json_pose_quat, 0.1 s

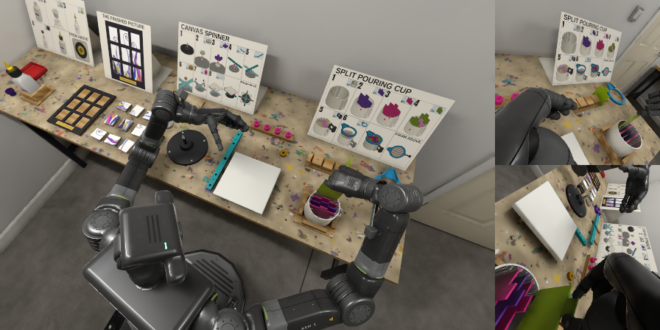R 594 -278 183, 37 13 -92, -16 98 7, 11, tips 16 29 124, 15 65 125, 7 45 62, -11 43 56, -22 42 51. L 527 66 264, -18 -87 -46, -98 13 13, 96, tips 15 12 123, 21 -106 124, 4 -106 125, -13 -107 122, -28 -104 102. Camera 194 -228 899, 38 28 -88, 56 -83 -2
{"right": {"position": [0.594, -0.278, 0.183], "rotation": [0.195, -0.070, 0.977, 0.051], "gripper": 0.011, "thumb": [0.016, 0.029, 0.124], "index": [0.015, 0.065, 0.125], "middle": [0.007, 0.045, 0.062], "ring": [-0.011, 0.043, 0.056], "little": [-0.022, 0.042, 0.051]}, "left": {"position": [0.527, 0.066, 0.264], "rotation": [0.424, 0.587, -0.622, 0.296], "gripper": 0.096, "thumb": [0.015, 0.012, 0.123], "index": [0.021, -0.106, 0.124], "middle": [0.004, -0.106, 0.125], "ring": [-0.013, -0.107, 0.122], "little": [-0.028, -0.104, 0.102]}}

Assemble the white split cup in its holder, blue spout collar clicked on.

{"right": {"position": [0.594, -0.277, 0.176], "gripper": 0.000, "thumb": [0.017, 0.040, 0.121], "index": [0.017, 0.054, 0.122], "middle": [0.007, 0.045, 0.063]}, "left": {"rotation": [0.424, 0.587, -0.622, 0.297]}}
